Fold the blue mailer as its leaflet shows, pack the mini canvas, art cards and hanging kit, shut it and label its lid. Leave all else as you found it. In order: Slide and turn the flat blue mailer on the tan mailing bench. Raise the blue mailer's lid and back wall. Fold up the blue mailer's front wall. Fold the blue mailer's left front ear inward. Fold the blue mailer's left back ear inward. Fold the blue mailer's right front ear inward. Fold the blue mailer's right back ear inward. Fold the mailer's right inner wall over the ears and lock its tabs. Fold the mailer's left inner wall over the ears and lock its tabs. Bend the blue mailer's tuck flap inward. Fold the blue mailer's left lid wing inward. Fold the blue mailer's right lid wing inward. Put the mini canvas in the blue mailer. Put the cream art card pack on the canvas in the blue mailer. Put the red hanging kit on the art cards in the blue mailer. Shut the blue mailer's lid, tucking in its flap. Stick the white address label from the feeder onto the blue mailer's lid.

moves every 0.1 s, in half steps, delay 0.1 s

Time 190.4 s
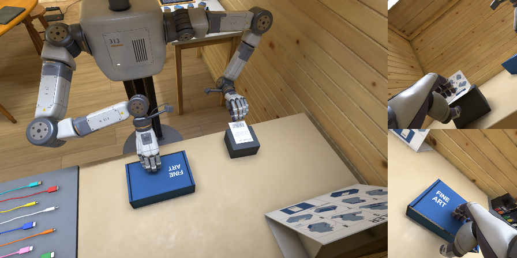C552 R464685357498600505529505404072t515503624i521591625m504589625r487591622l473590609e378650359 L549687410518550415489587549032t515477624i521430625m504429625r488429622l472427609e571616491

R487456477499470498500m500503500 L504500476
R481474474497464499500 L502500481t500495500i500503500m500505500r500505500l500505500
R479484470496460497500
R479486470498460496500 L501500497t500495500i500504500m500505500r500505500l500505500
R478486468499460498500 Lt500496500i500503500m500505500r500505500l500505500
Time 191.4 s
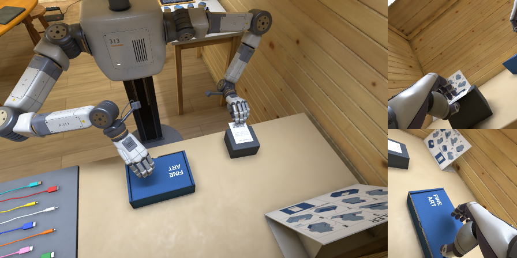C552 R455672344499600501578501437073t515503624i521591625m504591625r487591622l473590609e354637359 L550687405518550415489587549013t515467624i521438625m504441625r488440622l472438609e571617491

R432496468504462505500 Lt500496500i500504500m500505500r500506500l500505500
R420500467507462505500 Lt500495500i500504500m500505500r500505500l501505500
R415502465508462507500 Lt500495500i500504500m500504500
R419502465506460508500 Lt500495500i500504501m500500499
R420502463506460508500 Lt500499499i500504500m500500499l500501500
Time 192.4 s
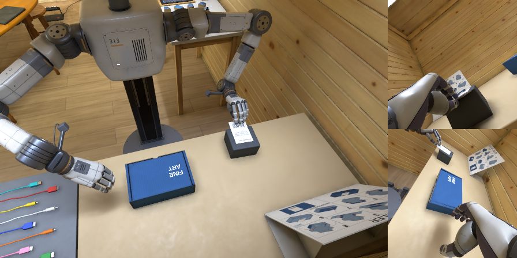C552 R418672327486599506599514500073t515503624i521591625m504591625r487591622l473590609e334629366 L550687405518550415490587549000t515460625i521446625m504446626r487448622l473450609e571617491

R473502484502484504500
hold
hold
hold
hold
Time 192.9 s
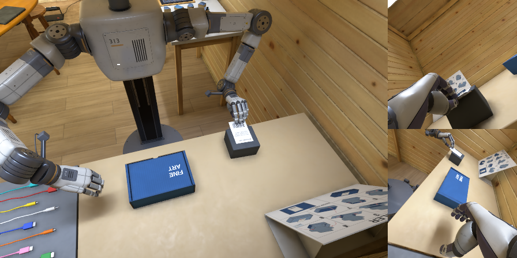C552 R411672323483598506598516514073t515503624i521591625m504591625r487591622l473590609e335629366 L550687405518550415490587549000t515459624i520447625m504447626r488449622l473450609e571617491

hold
R501502497
hold
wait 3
Rt517507501i501509499m500504501r500501500
Rt544533494i502524494m500517500r500510499l498504499
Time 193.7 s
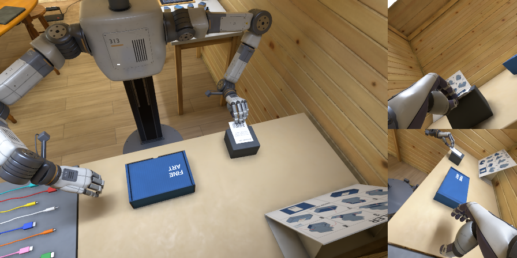C552 R411672322482598506598517514073t515503624i521591625m504591625r487591622l473590609e335629365 L550687405518550415490587549000t515459624i520447625m504447626r488449622l473450609e571617491

Rt555558478i504540482m500539494r498529494l495513495 Li500506498m500508496
Rt536574460i505538477m500547485r497538488l491524486
Rt498570456i504525481m501536482r496538479l489528479
Rt484544470i502512489m501518487r497524483l492520483
Rt484520487i501506494m500510491r498513488l496509491
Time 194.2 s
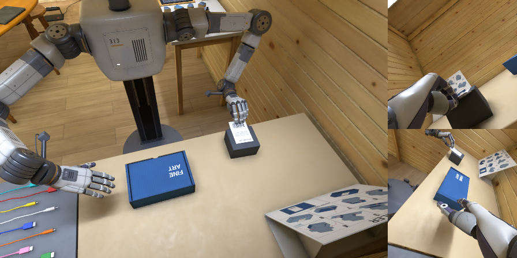C552 R411672323482598506598517514042t574582588i526638603m504641613r484632609l465612597e335629366 L550687405518550415490587548000t515459624i521447625m503447626r488449622l473450609e571617491

Rt491507496i500503497m500506494l499503496
R506504499m500505495e503494496 L501502502
R538520506l499502497 L501498506
R570534511t498500501 L499492512
R559528512t499500500 L497478517
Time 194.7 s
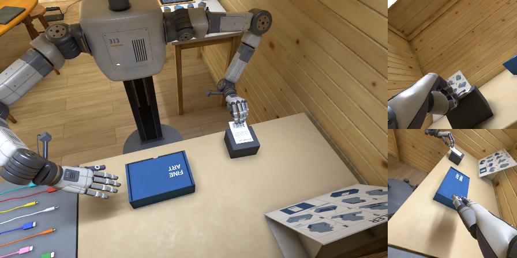C552 R414674323482598506598517513029t556604574i527643597m504653602r482645597l461622587e337629365 L550686405518550415490587549000t515459624i521447625m503447626r488448622l473450609e571617491

R527512505 L497462517t501485494i500508496
R503500501500500500500 L496440511
L496422500t501486495i499509496r500501500
R497500499 L496408487
L493406472
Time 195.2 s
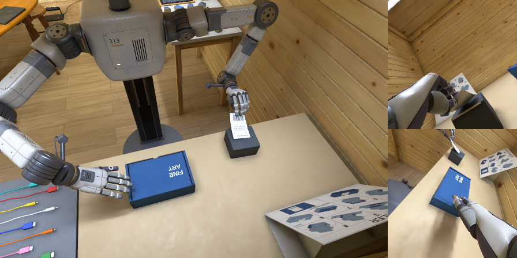C552 R421677324482598506598517514029t555604574i527643597m504653602r482645597l460623585e341631362 L549675408518550415490587549000t515457624i521446625m503448625r488452620l473450609e573602483

L476432445500498500500
L455466420
L444490405498496501500
L442496401
L446500406500496500500
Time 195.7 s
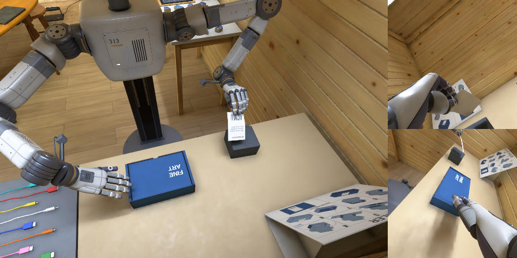C552 R421677324482598506598517514029t555604574i527643597m504653602r482645597l460623585e341631362 L542661393520550416489586549000t515457624i521445625m503448625r488452621l473450609e572598482

L445498409499498498500e462712549
L439498409497498499500e445712506
L429498407e438690459
L418502413498498501500e431668429
L411500421
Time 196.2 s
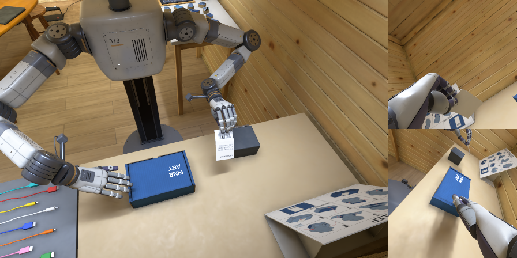C552 R421677324482598506598517514029t555604574i527643597m504653602r482645597l460623585e341631362 L528661370522550416487587548000t515457624i521445625m503449625r488452621l473450609e563647489

L399500433500498500500
L394498444500498500500t500487495
L391498457500496500500e410588414
L388500465e406574419
L387500468500498500500e402562425
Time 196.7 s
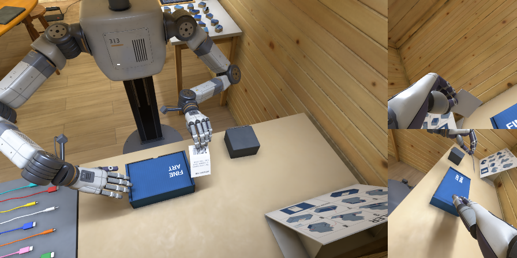C552 R421677324482598506598517514029t555604574i527643597m504653602r482645597l460623585e341631362 L503660354524549417486587547000t515457624i521445625m503448625r488452621l473450609e543677467

L388500469498496501500e396552430
L388498469e396540435
L389500471499496498500e396530439
L399508473e408522451
L415520479500498500500e425514467
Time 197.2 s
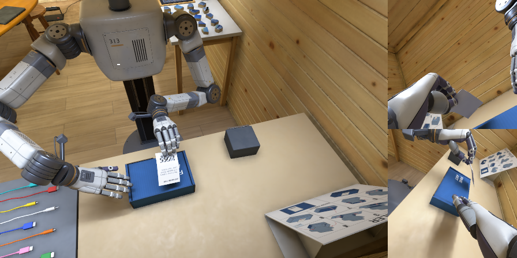C552 R421677324482598506598517514029t555604574i527643597m504653602r482645597l460623585e341631362 L475660347527549417485587546000t515457624i521445625m503448625r488452621l473450609e517689450

L447520487
hold
hold
hold
L500500500
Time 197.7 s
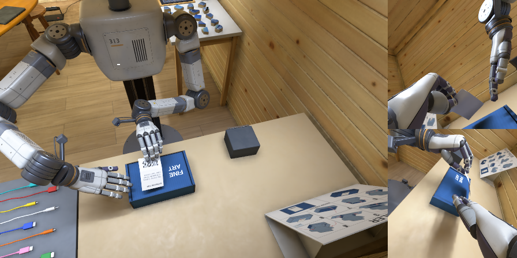C552 R421677324482598506598517514029t555604574i527643597m504653602r482645597l460623585e341631362 L464663344528549417484587546000t515457624i521445625m503448625r488452621l473450609e506691445

L498502501502502495500
L498506501505506482500t499487495
L499510503507510472500
L500516504507512472500
L498522505505510478500
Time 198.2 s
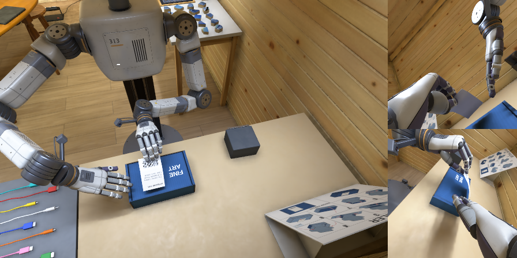C552 R421677324482598506598517514029t555604574i527643597m504653602r482645597l460623585e341631362 L463664344530548418495587549000t515457624i521445625m503448625r488452621l473450609e510690445

L497530508
L496534511
L494536516
L495534518e503502516
L495532518e505502515
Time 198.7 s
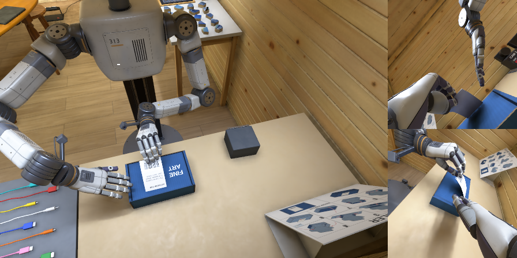C552 R421677324482598506598517514029t555604574i527643597m504653602r482645597l460623585e341631362 L463671346531547417506586551000t515457624i521445625m503448625r488452621l473450609e513690449

R517504503 L497534517e503502516
R555512514 L494536516e501504517
R587522520 L497530512
R597528522500502500500
R579532518 L501506502
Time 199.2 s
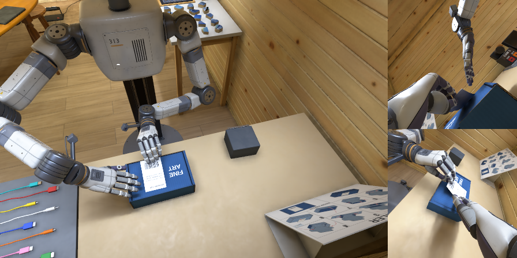C552 R430680326482598506598517514029t555604574i527643597m504653602r482645597l460623585e347633360 L461679350531546417506586550000t515457624i521445625m503448625r488452621l473450609e514691453

R543536511
R513536505
R500536500
R500534500e501506502
Re502500499
